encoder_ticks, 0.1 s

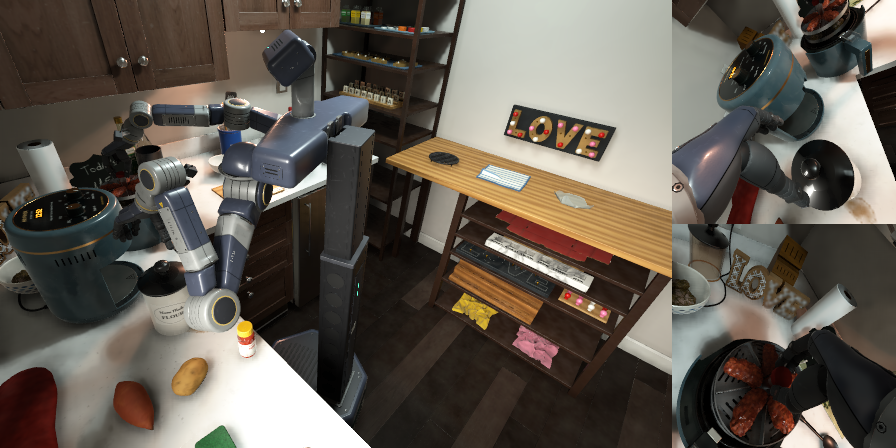R joints -11 98 -93 33 81 -60 28, 686 104 248, 0 3 -100, 94 33 1, 22, tips 15 28 124, 24 65 126, 5 66 125, -10 43 56, -22 41 51. L joints 100 61 -32 130 89 -116 11, 271 373 281, 0 0 -100, -100 0 0, 96, tips 15 12 123, 21 -106 124, 4 -106 125, -13 -107 122, -28 -104 102. Torso joints 679. Base. Camera -386 853 818, 28 -78 -56, -93 -37 5
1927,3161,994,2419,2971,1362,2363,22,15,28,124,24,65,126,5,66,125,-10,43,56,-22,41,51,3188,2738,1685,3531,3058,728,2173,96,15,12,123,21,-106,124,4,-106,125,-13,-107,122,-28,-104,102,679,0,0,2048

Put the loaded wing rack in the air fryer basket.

1932,3158,993,2428,2967,1364,2369,8,19,63,109,21,43,117,5,49,117,-10,43,56,-22,41,51,3189,2738,1686,3532,3059,728,2173,96,15,12,123,21,-106,124,4,-106,125,-13,-107,122,-28,-104,102,679,0,0,2048
